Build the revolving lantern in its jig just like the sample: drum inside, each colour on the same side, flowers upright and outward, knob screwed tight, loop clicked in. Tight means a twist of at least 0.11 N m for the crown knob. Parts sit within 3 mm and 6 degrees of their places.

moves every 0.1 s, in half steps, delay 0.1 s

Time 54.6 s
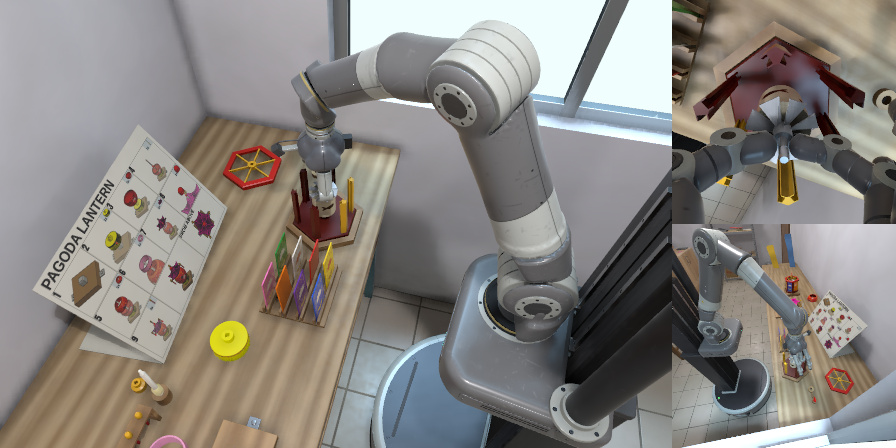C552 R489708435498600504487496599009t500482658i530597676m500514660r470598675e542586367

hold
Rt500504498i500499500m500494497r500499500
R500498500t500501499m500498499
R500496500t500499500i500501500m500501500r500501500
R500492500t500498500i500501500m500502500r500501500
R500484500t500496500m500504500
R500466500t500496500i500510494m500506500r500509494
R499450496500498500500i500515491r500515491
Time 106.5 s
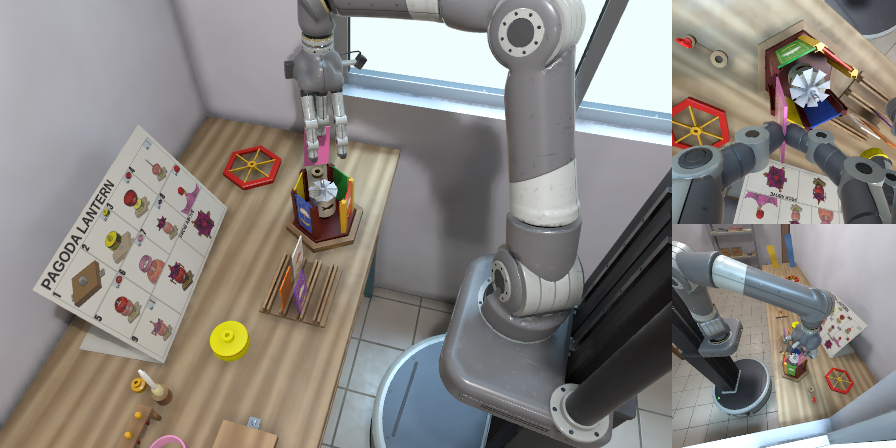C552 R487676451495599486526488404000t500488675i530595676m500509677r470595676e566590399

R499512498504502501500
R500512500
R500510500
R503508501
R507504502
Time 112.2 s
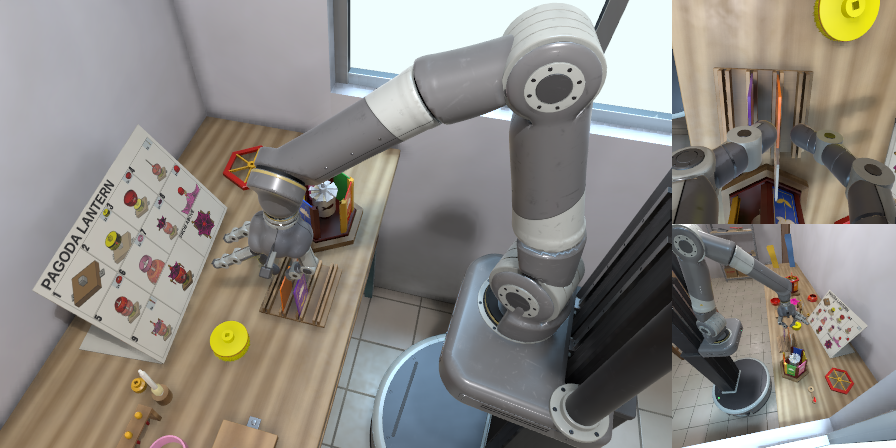C552 R470706377490599502404490526011t500481676i530622659m500516678r470624657e557581366

R502520499t500504500i500503497m500496500
R500510500e495502510
R500506500t500504500m500496500e497502510
Rt500504500i500503497m500495500
Rt500504500
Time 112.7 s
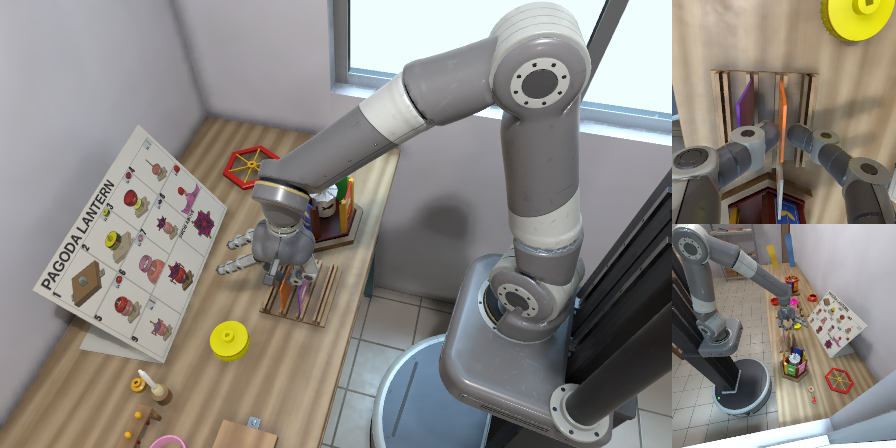C552 R471710377490599502404490527004t500485676i530621660m500512678r470624657e556581368

Rt500504500m500495500
Rt500501499m500497498
R500498500t500506497i500501499m500489495r500496504
R500490500t500511494i500497502m500481490r500493506
R500480500t500513494i500493505m500480490r500493506
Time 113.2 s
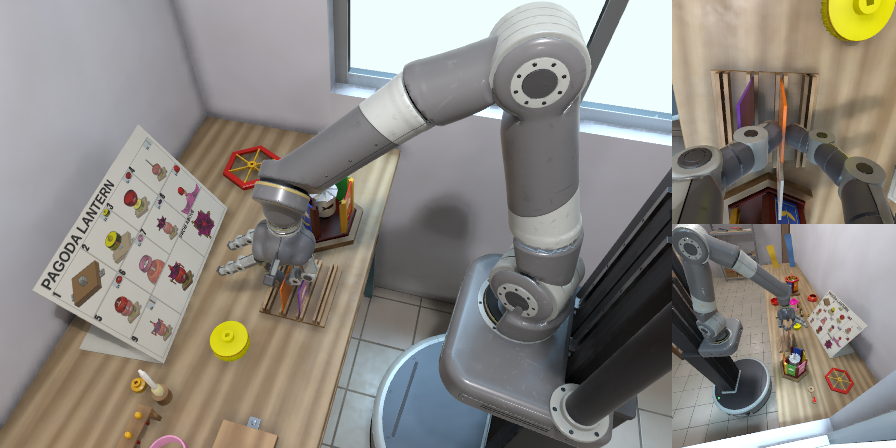C552 R470709377490599502404490526000t500487675i530619662m500509677r470622660e556581368

R500470500t500513494i500493505m500480490r500492506
R500462500i500496503r500492506
R500440500i500499501r500492506
R500420500r500492505
R500406500i500501499r500492505
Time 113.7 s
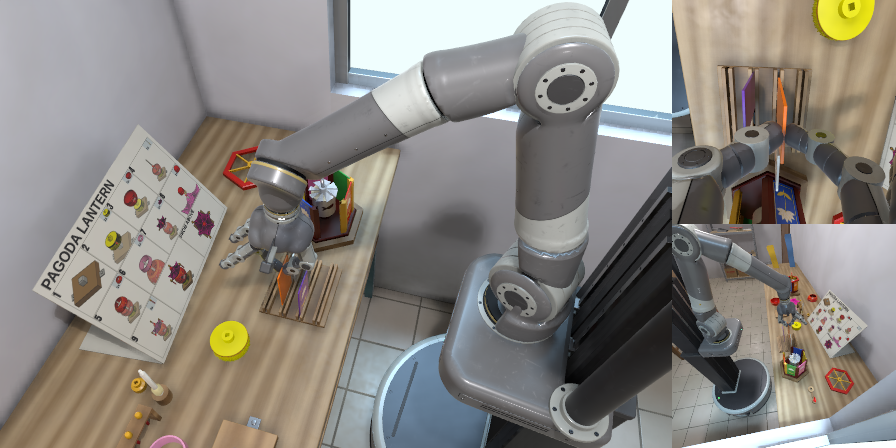C552 R471695377489599502404489526000t500488675i530608670m500508677r470610669e563579362

R501402502
R502416506501496497500r500493504
R503436509501488497500i500497502
R509464520500474500500i500495503r500495502
R518484532502460499500
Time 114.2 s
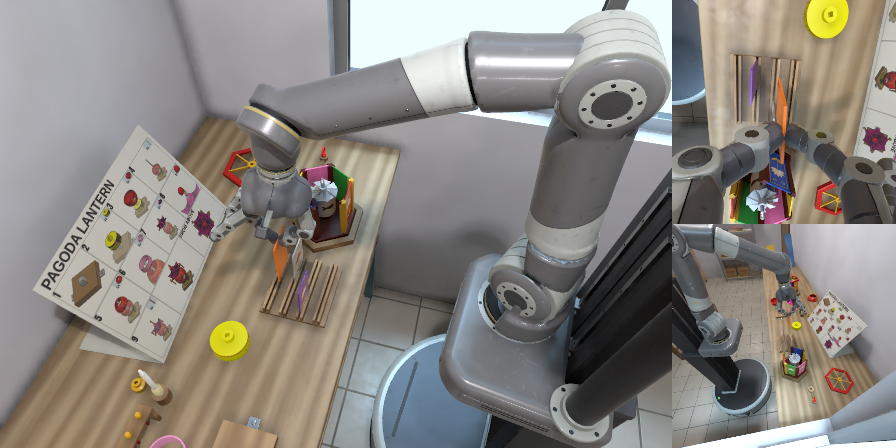C552 R472675379489599502402489516000t500488675i530606671m500508677r470600674e571577355

R524492543502446499500i500498501r500497501
R526496548502434499500i500498501r500495502
R527496552502430499500
R528496554504430501500
R527496552503430501500i500498501
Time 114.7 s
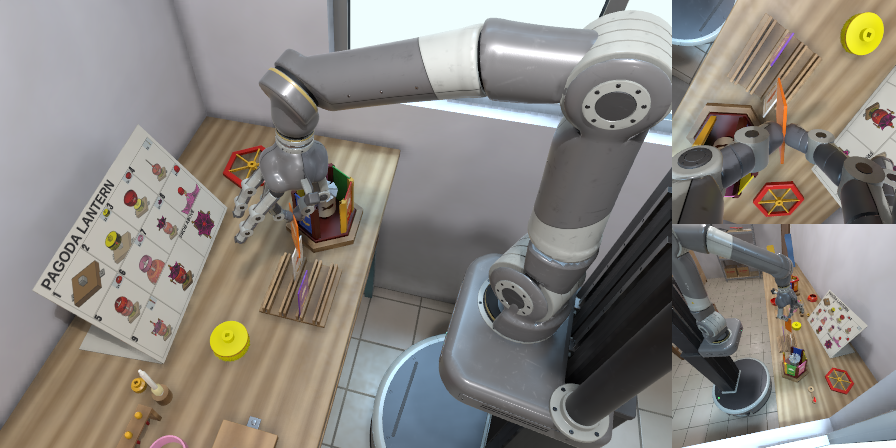C552 R479674392489599498411489457000t500488675i530602673m500508677r470595676e573577355

R529496551503432501500
R528496554503430501500
R528496554503428501500
R528496556503428503500i500498501
R528496556501428504500
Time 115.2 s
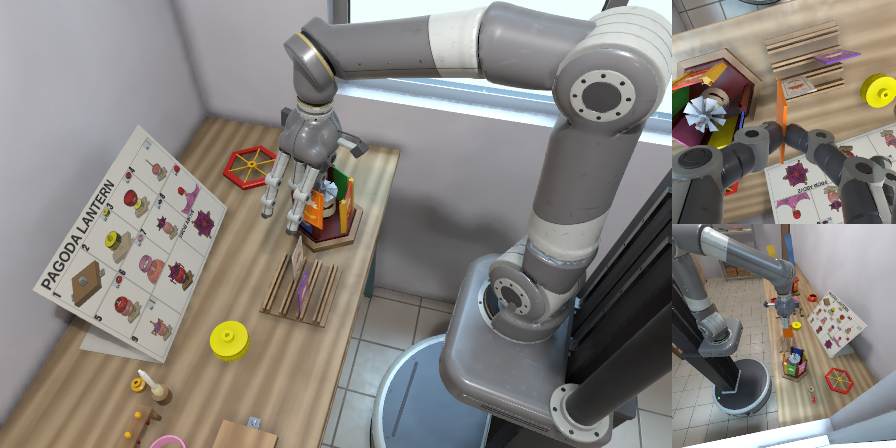C552 R487672407490599492458489410000t500488675i530601674m500508677r470594676e572577359

R528496554501428502500
R527496552501430502500
R524498544501440502500
R517500530501460502500
R509506518500474500500
